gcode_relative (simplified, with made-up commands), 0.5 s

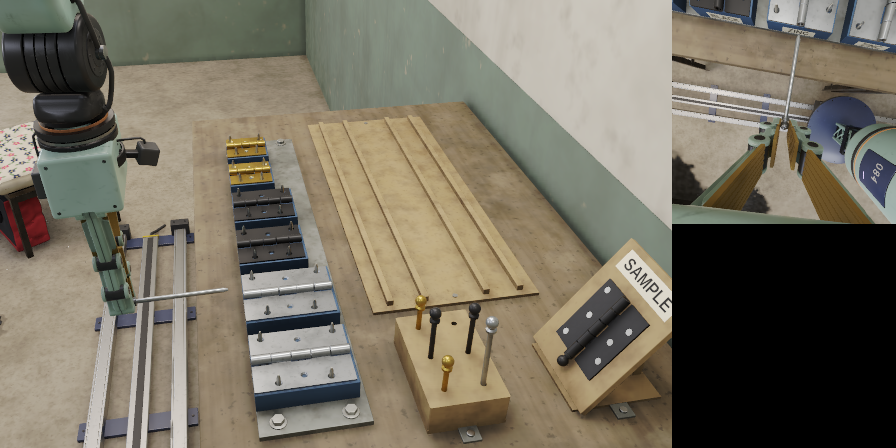R 450 -143 63, -1 -3 -100, -100 -3 1, 13. Base. Camera -305 -300 659, 82 -15 -56, -18 -98 1

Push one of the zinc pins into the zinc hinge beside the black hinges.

G91 G1 X1.7 Y-11.8 Z-7.7 A-0.1 B-0.2 C-0.4 S0.4
